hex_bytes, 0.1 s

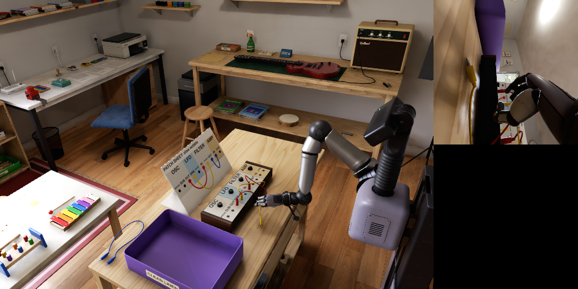R 143 1007 1113, -68 59 43, -73 -52 -44, 13, tips 14 21 90, 14 58 92, 5 37 62, -8 34 55. Base. Camera 1068, -2 52 85, 100 4 0

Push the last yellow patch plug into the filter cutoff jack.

7FE7C47F47DA8CC84ED44800800800800800800800800800800800800800800800
